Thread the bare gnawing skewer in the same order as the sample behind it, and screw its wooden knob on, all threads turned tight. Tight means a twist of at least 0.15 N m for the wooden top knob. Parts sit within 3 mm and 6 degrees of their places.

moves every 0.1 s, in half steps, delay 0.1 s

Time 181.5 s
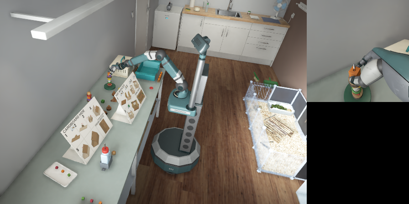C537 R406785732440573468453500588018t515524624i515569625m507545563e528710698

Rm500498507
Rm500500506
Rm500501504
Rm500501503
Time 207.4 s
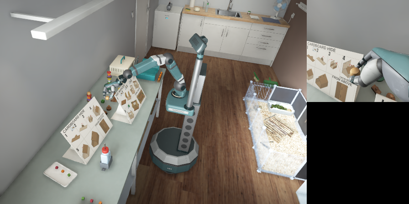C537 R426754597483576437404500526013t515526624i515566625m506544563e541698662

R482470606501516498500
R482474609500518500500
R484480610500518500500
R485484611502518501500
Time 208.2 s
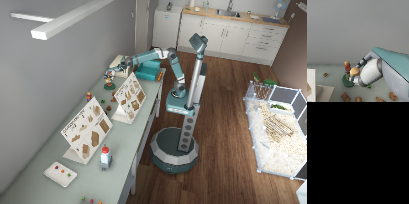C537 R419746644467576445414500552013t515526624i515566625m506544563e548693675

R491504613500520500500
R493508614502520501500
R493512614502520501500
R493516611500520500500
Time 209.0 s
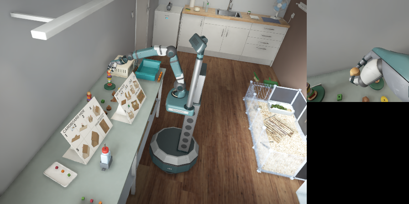C537 R416752691452577457433500574013t515526624i515566625m506544563e547693684

R497530612500518500500
R498530610500518500500
R499532609500518500500
R499534606502518501500
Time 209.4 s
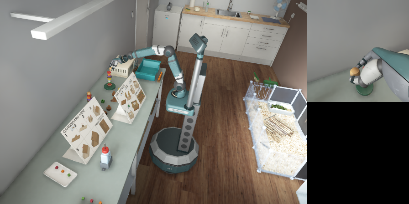C537 R415759715447577464444501583013t515526624i515566625m506544563e543695689

R500538602502516501500
R500538592500514500500
R500532567500510500500
R502526544500506500500
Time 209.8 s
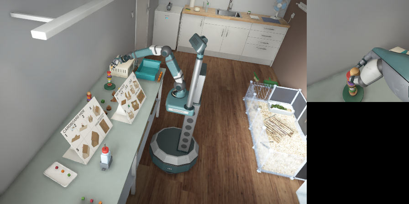C537 R414767733443577469453500588013t515526624i515566625m506544563e538699695

R503514522
hold
R500500503500500500500
hold
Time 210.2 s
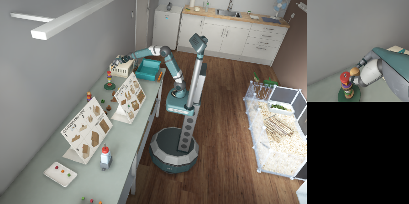C537 R415769736443577470454500589013t515526624i515566625m506544563e537700696

R498500499
R489500495
R475502489500498500500
R468504486500496500500
R466506485502496501500
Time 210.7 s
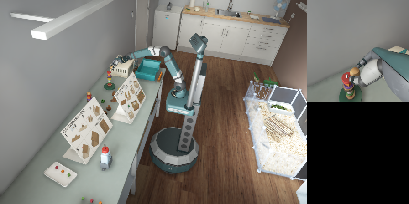C537 R411769735444577469453500588013t515526624i515566625m506544563e534702697

R472508487502496501500
R482510491500498500500
R491512496
R497510498
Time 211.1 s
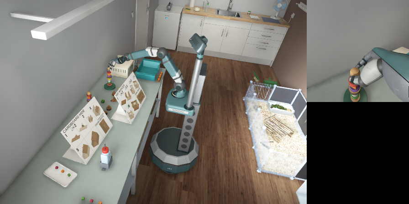C537 R406771732444577468451500587013t515526624i515566625m506544563e530704697

R500510500
R502512501
R502512501
R500512500
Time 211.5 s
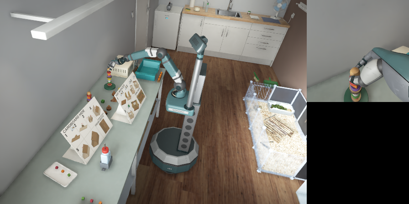C537 R406773732444576468451500587013t517526624i515565625m506544563e530705697

hold
R499508502t498513496i502489497m500501499
hold
hold
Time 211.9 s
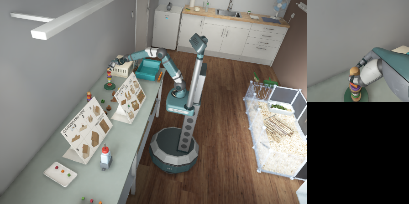C537 R406773732444576468451500587013t517526624i516565625m506545563e529705697

R499500502500500500500
hold
hold
hold
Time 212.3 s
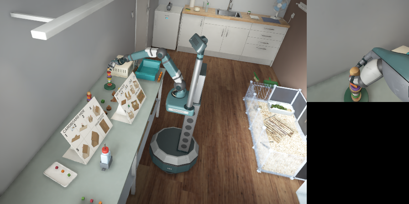C537 R406773732444576468451500587014t516526624i516565625m506545562e529705697

R500500500
hold
hold
hold
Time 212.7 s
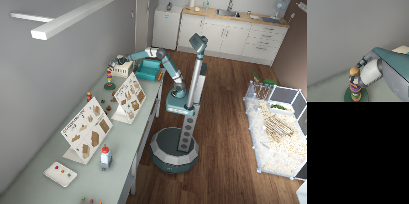C537 R406773732444576468450500587014t516526624i516565625m506545562e530705697

Rt499513497i501490497
Rt499506499i500495499
Rt500499500i500501500
Rt500498500i500502500
Rt500496500i500504500
Rt500492500i500509500m500499503
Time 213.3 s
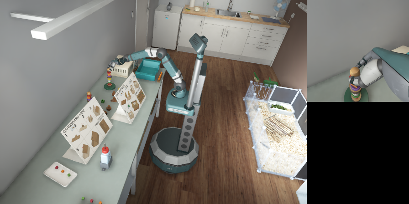C537 R406773732444576468451500587018t516523624i516567625m506545562e530705697

Ri500509500m500499506
Rt500496500m500500507
Rm500500506
R500502500502498497500m500500506
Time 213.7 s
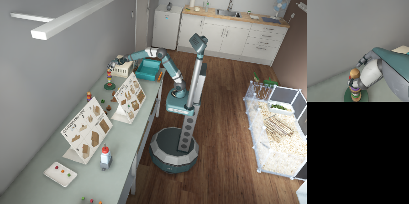C537 R406773732444576468451500587028t515517624i515576625m506544570e530705697

R499506502503496492500
R499504502507492488500
R498500499512486484500m500500501
R497496498515480479500
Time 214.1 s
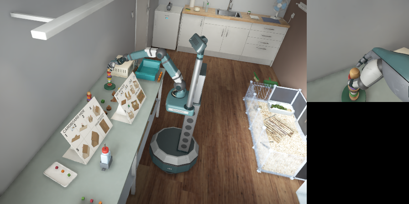C537 R406774732453582469445500583028t515517624i515576625m506544574e528706698

R496496499517478477500
R496496499515476479500
R497496498517476480500
R497496498517474483500
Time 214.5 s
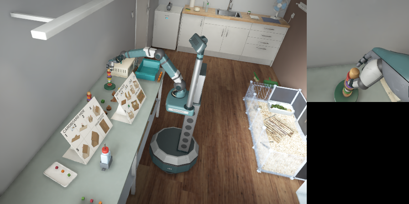C537 R406774732472592474431500572028t515517624i515576625m506544574e524709699

R495496496519474484500
R496496495518472486500
R498498496518472486500
R497498498518472486500
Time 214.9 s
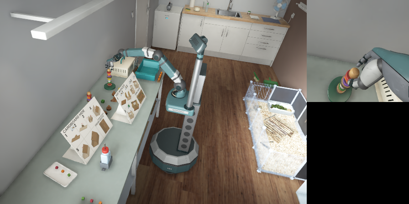C537 R406773732488598483417500556028t515517624i515576625m506544574e521712699

R497500498518472489500
R498498496519472491500
R499498494518474493500
R498498496514478495500
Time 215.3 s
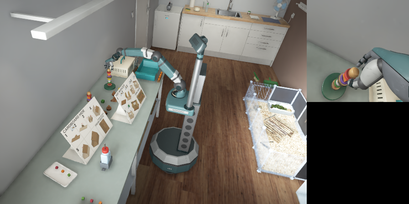C537 R405773732498600495407500538028t515517624i515576625m506544574e519715699

R498500499511486495500
R500498500505492496500
hold
hold
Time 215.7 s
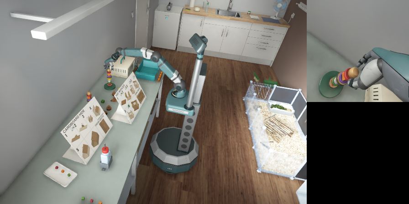C537 R405773732500600500405500531028t515517624i515576625m506544574e518715699

Rt500501500
Rt500512500i500489500
hold
Rt500511500i500489500
Rt500499500i499500500
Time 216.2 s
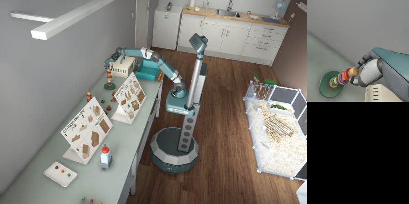C537 R405773732500600500405500531014t515526625i515568626m506544574e518715699

Rt500503499i500496499m500500499
Rt500508497i501491497m500500497
Rt501511497i502489497
Rt501512497i502488497m500500497
Rm500500497
Rm500500497
Rm500500497
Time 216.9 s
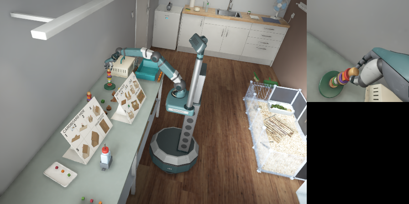C537 R405773732500600500405500531013t515527624i516567625m506544569e518715699

hold
Ri501489497m500500498
R500502500t500505499i500495499m500500499
R500506500t500499500i500501500m500500501
Rt500498500i500502500
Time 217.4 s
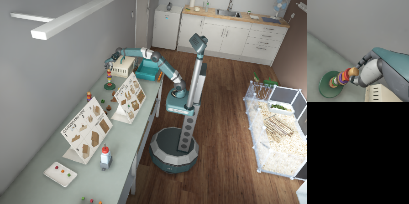C537 R405773732500600500405500531014t515526624i515567625m507544567e518715699

R500506500500500500500t500498500
hold
hold
Ri500501501m500500503
Rt500504501i500497501m500500507
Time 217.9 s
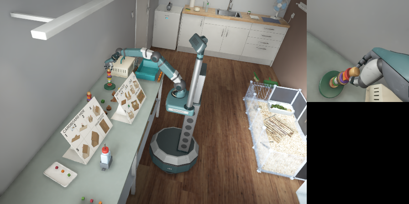C537 R405774732500600500405500531017t515524624i515569625m507544568e518715699

Ri500496500
Rt500504500i500494499
hold
Rt500508498i501491498m500500498
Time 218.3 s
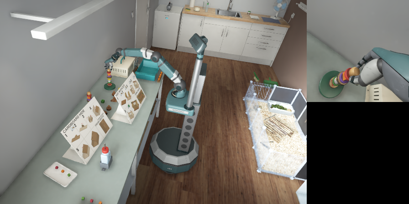C537 R405774732500600500405500531013t515527624i515566625m507544572e518715699

Rt501513496i502487496m500500497
Rt501514496i502486496m500500497
Ri502486496m500500497
Rm500500497
Rm500500497
Rm500500497
hold
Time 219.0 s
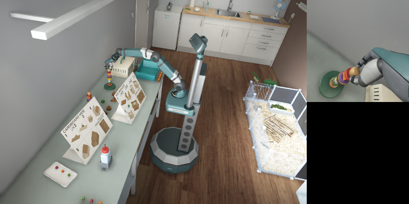C537 R405774732500600500405500531013t515527624i515566625m507544568e518715699

Rm500500497
hold
Rm500500497
hold
hold
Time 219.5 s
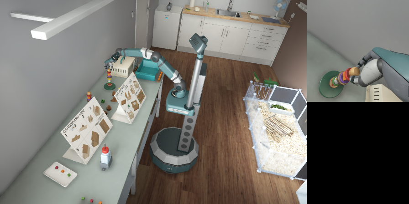C537 R405774732500600500405500531013t515527624i515566625m507544564e518715699

Rm500501499
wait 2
Rt501512497i502489497m500500501
Rt500499500i500501500m500499502
Rt499495500i500505500m500499503
Rt495496500i505504500m500500503
Rt489500500i511500500
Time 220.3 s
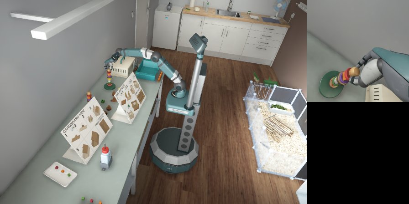C537 R405774732500600500405500531019t514523624i516570625m507544566e518715699

Rt485505500i515494500m500500502
Rt486508500i513492500
Rt494509500i505491499m500500502
Rt504512499i497489498
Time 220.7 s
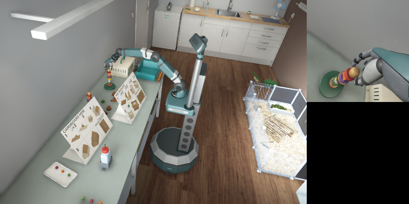C537 R405774732500600500405500531008t497530625i532563625m507544568e518715699

Rt511514498i492486496
Rt513509500i493489497
Rt512508500m500500501
Rt512508499i493490496
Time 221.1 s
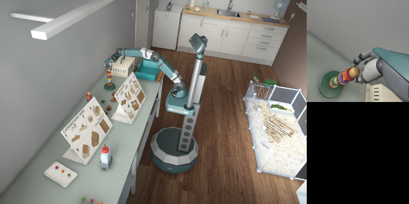C537 R405774732500600500405500531005t502533625i529561626m507544569e518715699

Rt512509498
Rt513510497i493490495
Rt513511496i493489495
Rt513512496i493488495
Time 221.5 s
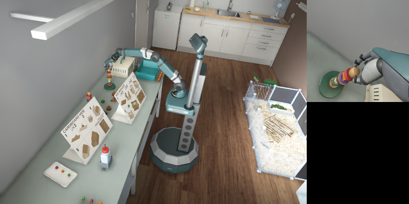C537 R405774732500600500405500531010t507529625i524564625m507544570e518715699

Rt512513496i494487496
Ri496487496
Rt504500500i496501500
Rt502497500i499503500
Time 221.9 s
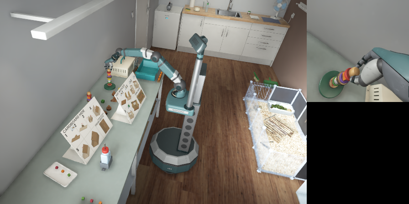C537 R405774732500600500405500531014t514526625i515566625m507544570e518715699

Rt501496500i500505500
Rt498497500i503503500
Rt491500500i508500500
Rt485504500i513496500
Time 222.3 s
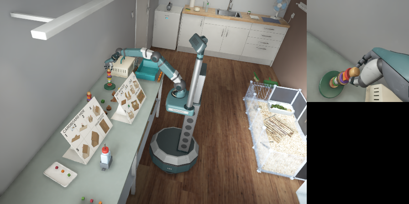C537 R405774732500600500405500531019t512523625i519570625m507544570e518715699

Rt485508500i514492500
Rt491509499i508492499
Rt501511499i500490498
Rt509513499i494487497
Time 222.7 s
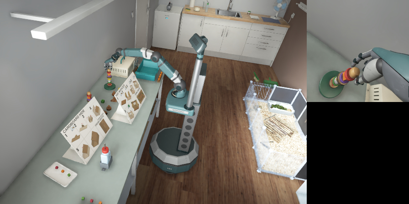C537 R405774732500600500405500531005t498533624i531561625m507544570e518715699

Rt511513498i493486496
Rt512508499i494490497
Rt512508499i493490496
Rt513508499
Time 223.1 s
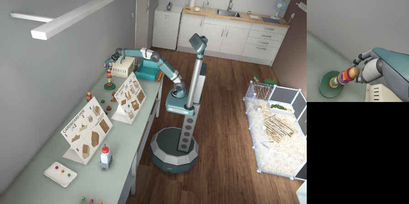C537 R405774732500600500405500531005t502533624i529561625m507544570e518715699

Rt513509498i493490496
Rt513510497i493490496
Rt513511496i492489495
Rt513513496
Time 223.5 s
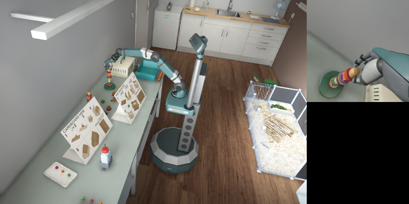C537 R405774732500600500405500531011t507528625i522565626m507544570e518715699

Ri495487496
Rt510515496
Rt503499499i497502500
Rt501496499i499504500
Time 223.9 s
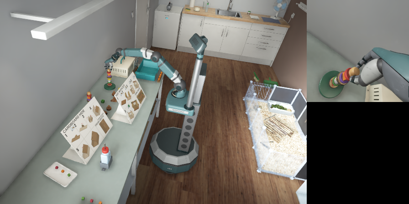C537 R405774732500600500405500531014t515526625i515567625m507544570e518715699

Rt499496500i501504500
Rt494498500i506502500
Rt487502500i512498500
Rt484507500i515494500
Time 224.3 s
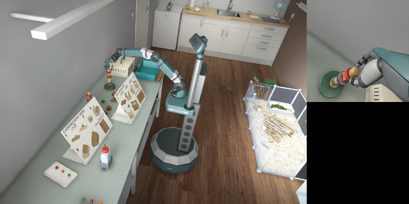C537 R405774732500600500405500531019t508523624i521570625m507544570e518715699

Rt488509500i512492500
Rt497510500i504491499
Rt506512499i496488497
Rt511514498i492486496
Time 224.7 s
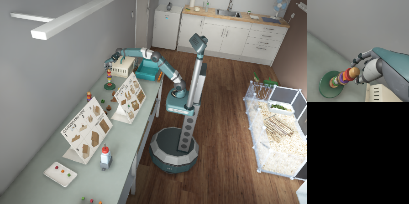C537 R405774732500600500405500531003t499534625i531560625m507544570e518715699

Rt512508499i493490497
Rt512508499
Rt512508499i493490496
Rt512509498i493490496
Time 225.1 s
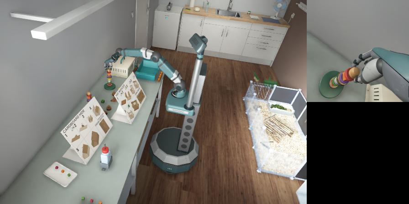C537 R405774732500600500405500531006t502532625i528561626m507544570e518715699

Rt513510497i493490495
Rt513511496i493489495
Rt513513496i494488496
Rt512514496i495487496
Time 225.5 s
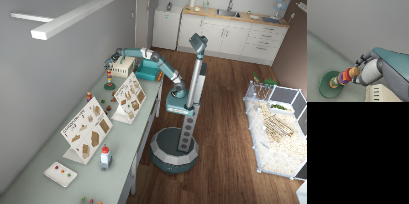C537 R405774732500600500405500531012t509527625i520565625m507544570e518715699

hold
Rt503500500i497501500
Rt501497500i499504500
Rt501496500i500505500
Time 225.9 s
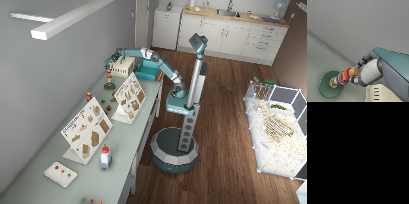C537 R405774732500600500405500531016t514525625i515568626m507544570e518715699

Rt497497499i504503499
Rt491500500i510499500
Rt485505500i514495500
Rt485508500i513492500
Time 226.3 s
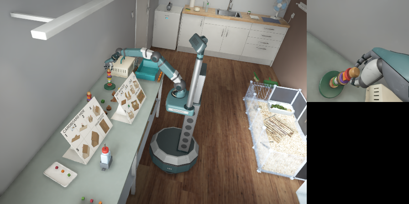C537 R405774732500600500405500531017t505524625i525569625m507544570e518715699

Rt493509499i507492499
Rt503511499i499490498
Rt510514499i493487497
Rt510513499i492487497
